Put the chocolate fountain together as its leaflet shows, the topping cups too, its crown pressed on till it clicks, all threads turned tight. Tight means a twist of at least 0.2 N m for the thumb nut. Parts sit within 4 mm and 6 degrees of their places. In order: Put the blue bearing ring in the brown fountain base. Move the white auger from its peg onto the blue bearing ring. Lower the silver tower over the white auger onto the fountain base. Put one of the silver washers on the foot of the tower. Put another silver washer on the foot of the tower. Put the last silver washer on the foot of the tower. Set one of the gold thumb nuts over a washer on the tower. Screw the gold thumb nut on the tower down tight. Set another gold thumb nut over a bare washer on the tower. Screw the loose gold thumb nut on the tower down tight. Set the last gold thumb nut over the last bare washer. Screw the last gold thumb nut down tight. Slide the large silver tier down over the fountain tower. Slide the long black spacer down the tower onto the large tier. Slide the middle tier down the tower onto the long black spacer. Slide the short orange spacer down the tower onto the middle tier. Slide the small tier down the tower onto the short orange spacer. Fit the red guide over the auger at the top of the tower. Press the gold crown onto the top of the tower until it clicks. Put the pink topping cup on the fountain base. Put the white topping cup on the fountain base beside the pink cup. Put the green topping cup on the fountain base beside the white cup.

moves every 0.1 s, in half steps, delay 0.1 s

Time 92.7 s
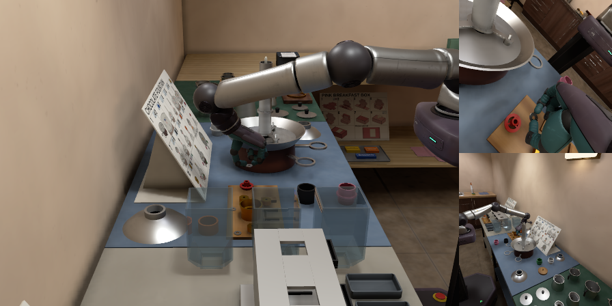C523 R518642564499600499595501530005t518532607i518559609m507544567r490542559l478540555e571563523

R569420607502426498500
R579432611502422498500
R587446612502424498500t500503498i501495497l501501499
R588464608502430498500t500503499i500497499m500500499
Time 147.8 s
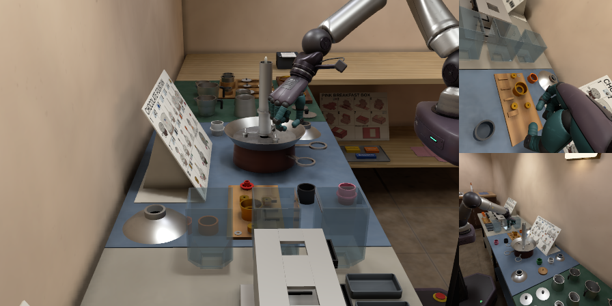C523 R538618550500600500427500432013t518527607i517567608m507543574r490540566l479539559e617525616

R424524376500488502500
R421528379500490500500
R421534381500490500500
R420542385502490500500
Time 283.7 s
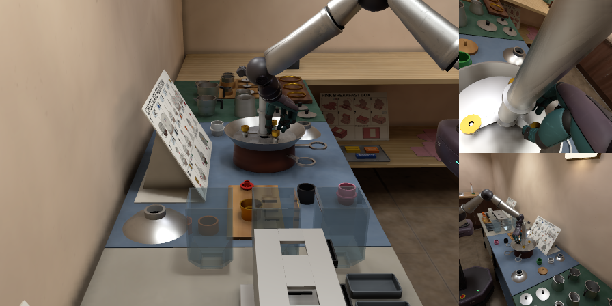C523 R538634606491599510577500564027t520526624i524567625m507568625r490540566l478539560e590530558

R519500510t496507498
R519500506t495505499
R520500502t494502500
R518500499t494498500
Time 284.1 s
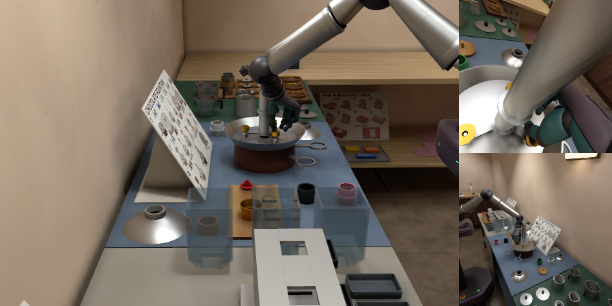C523 R541634609491599511577500564020t519533623i524567625m507568625r490540566l478539560e591529559

R519500497t493497500
R517500495t494495501
R518500491t494494501
R516500489t495493501
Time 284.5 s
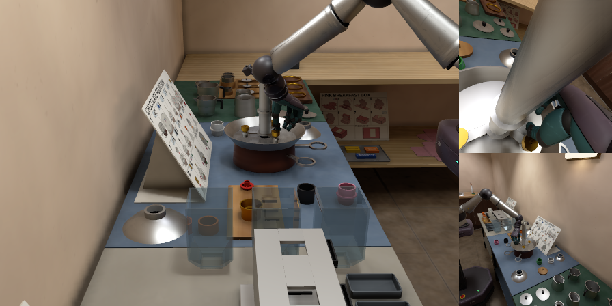C523 R543634609491599511577500564021t515532623i524567625m507568625r490540566l478539560e593528558

R515500485t495493501
R511500484t495492501
R508502481t496492501
R506502481t497491501e502496498
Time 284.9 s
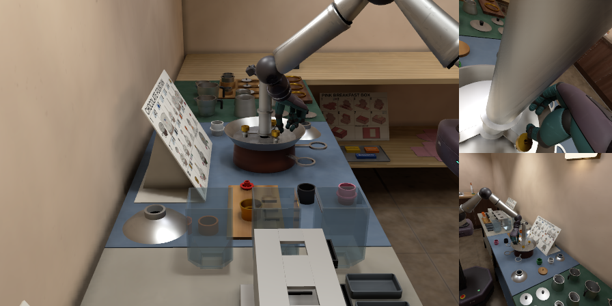C523 R545634607491599511577500564023t513530623i524567625m507568625r490540566l478539560e593526558

R504502480t498491501e500498500
R500502480t499490502e500498498
R497500481t500490502e497500495
R494500480t501491502e495502493
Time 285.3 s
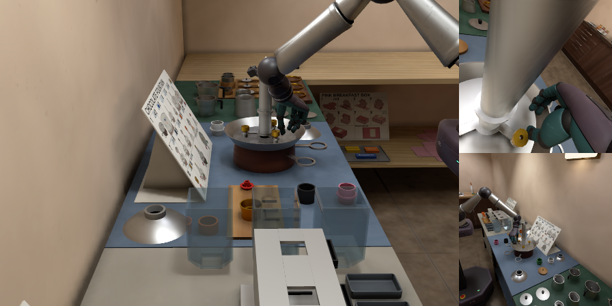C523 R546634605491599511577500564026t511526624i524567625m507568625r490540566l478539560e594526557

R491500482t503492501e493502495
R489500484t504493501e493504495
R488498488t505496500e493504497
R487498492t506498500
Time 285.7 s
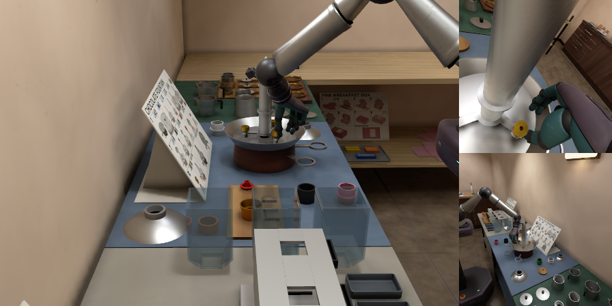C523 R544634602491599510577500564033t511520625i524567625m507568625r490540566l478539560e593526557

R487498493t505501500
R486500497t505502500
R488500500t504504500
R487500504t504505499
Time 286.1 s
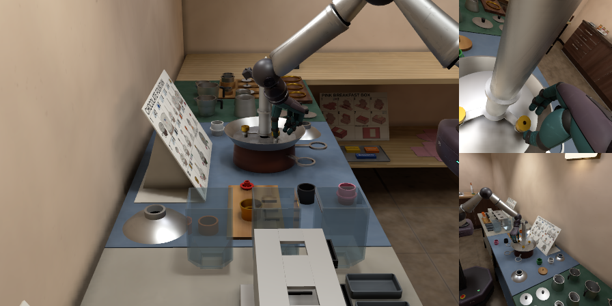C523 R542634601491599510577500564033t514520625i524567625m507568625r490540566l478539560e592527556

R489498506t504506499
R490498508t504506499
R492498509t504507499
hold
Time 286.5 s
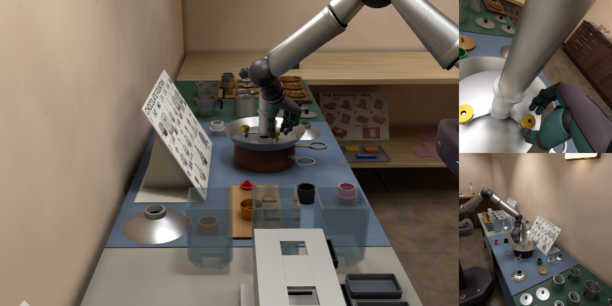C523 R539634602491599510577500564031t515522625i524567625m507568625r490540566l478539560e590529556

R501498506t503508499
Rt503508499
Rt503509499
hold
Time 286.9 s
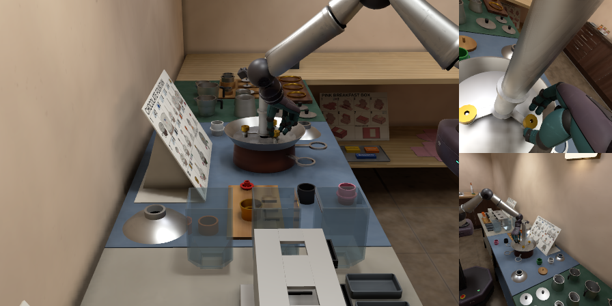C523 R539634602491599510577500564030t515523625i524567625m507568625r490540566l478539560e590529556

Rt503509499
R502498509t503510499
R500500512
R499500516t502510498
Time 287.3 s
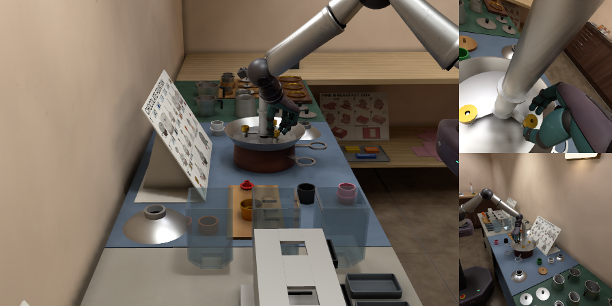C523 R538634602491599510577501564029t516523625i524567625m507568625r490540566l478539560e590529556

R503500519t502511498
R506498522
R510498522t501511497
R512498521
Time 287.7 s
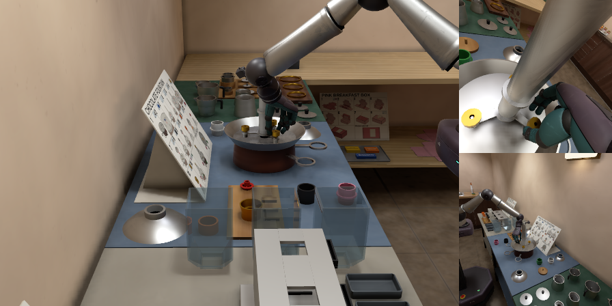C523 R538634604491599510577501564029t517524625i524567625m507568625r490540566l478539560e590530557

R515500517
R516500513t497509498
R519500510t496507498
R519498506t494504499
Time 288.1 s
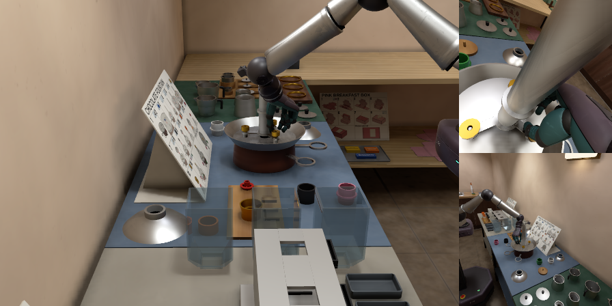C523 R539635608491599511577500564021t520531623i524567625m507568625r490540566l478539560e590530558

R520500504t494501500
R518500501t493498500
R518500499t494496501
R519500495t494495501
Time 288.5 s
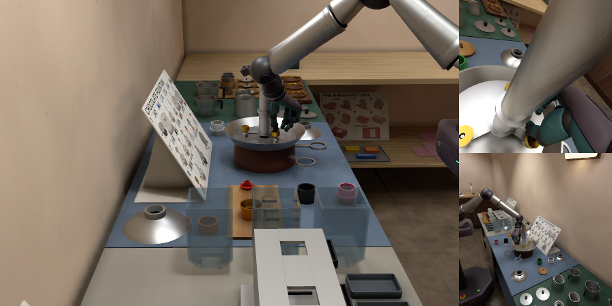C523 R541634609491599511577500564020t516533623i524567625m507568625r490540566l478539560e592529559

R520500494t494494501
R518500489t494493501
R517502487t495492501
R513502484t496492501e506494501
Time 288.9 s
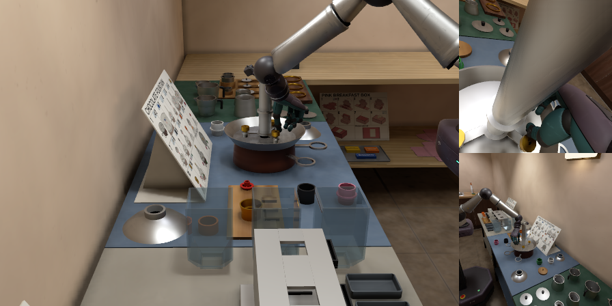C523 R544634608491599511577500564022t514531623i524567625m507568625r490540566l478539560e593528558

R510502481t496491501
R508502481t496491501
R506500479t497490501
R502500478t498490501
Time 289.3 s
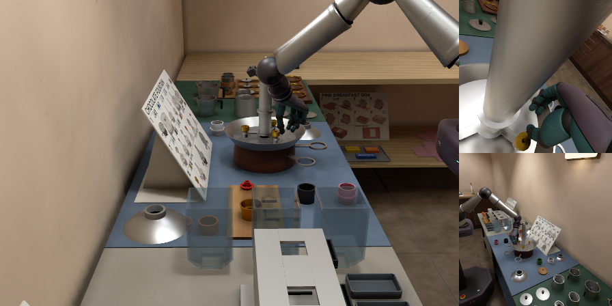C523 R546634607491599511577500563024t512529624i524567625m507568625r490540566l478539560e594527558

R498500479t500490501
R495500481
R491500482t502492502
R491500484t504493502
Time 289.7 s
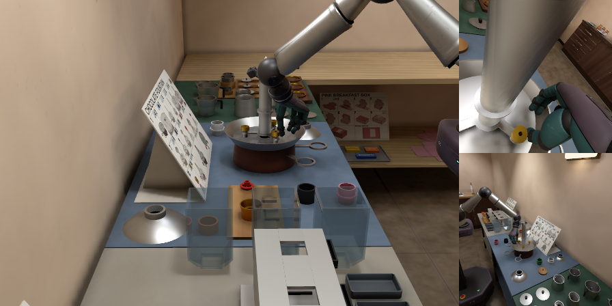C523 R545635604491599510577500564029t510524624i524567625m507568625r490540566l478539560e593526557

R490500486t505496501
R490498490t505499500
R487498493t505501500
R487498495t505502500
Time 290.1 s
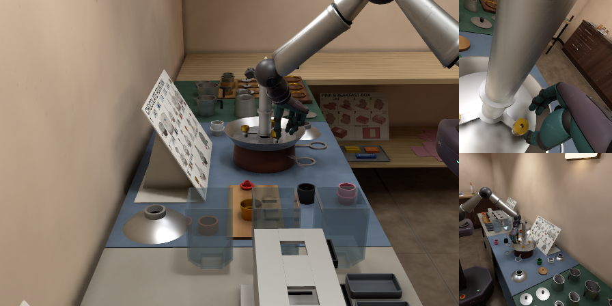C523 R543635601491599510577500564033t513519625i524567625m507568625r490540566l478539560e592526556

R486500497t505504500
R487500502t504505500
R487500504t504505500
R488498508t504505499
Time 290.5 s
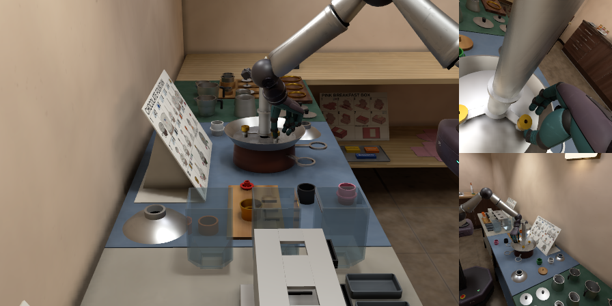C523 R541635601491599510577500564031t514522625i524567625m507568625r490540566l478539560e591528556

R490498512t505505499
R491498515t505506499
R495498515
R499498518t504507499
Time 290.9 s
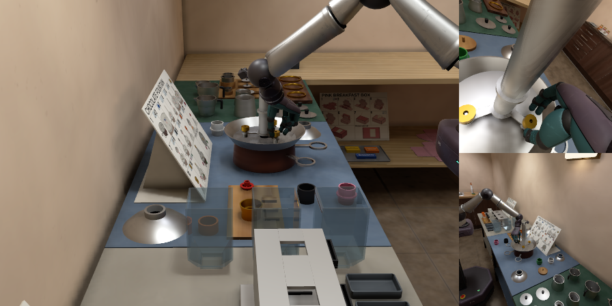C523 R539635602491599510577500564031t515522625i524567625m507568625r490540566l478539560e590529556

R501498518t503508499
R505500519t503509499
R506498520t502510498
R511498518t500510498
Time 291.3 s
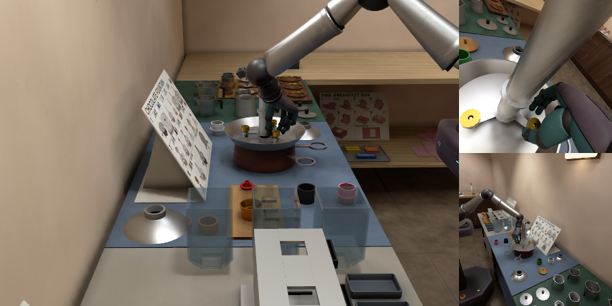C523 R538635605491599510577501564030t519523625i524567625m507568625r490540566l478539560e590530557

R513498517t499510498
R516500513t497509498
R516498511t496509498
R519500508t495507498
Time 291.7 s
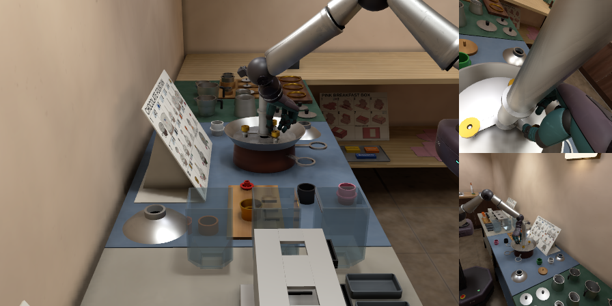C523 R539635607491599511577500564025t520528624i524567625m507568625r490540566l478539560e590530558

R519498506t493505499e509496508
R520500502t493502499e509496508
R520500500t492499500
R519500495t493497501
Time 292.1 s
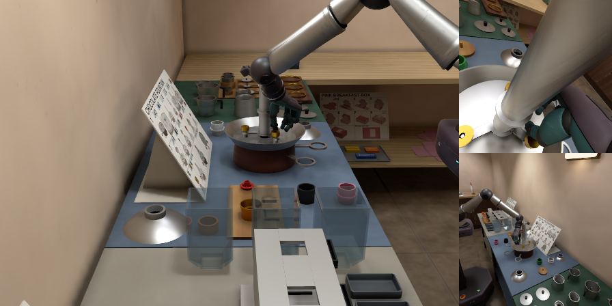C523 R542635609491599511577500564019t517534623i524567625m507568625r490540566l478539560e592529559

R518500493t494495501
R516500489t495494501
R517502487t496493501
R515502485t496492501
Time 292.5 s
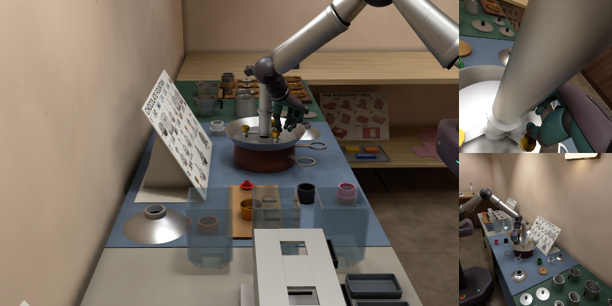C523 R544634608491599511577500564021t514532623i524567625m507568625r490540566l478539560e593528559

R511500484t497491501
R508500481t497491501
R504500480t498491501
R502500480t499491501
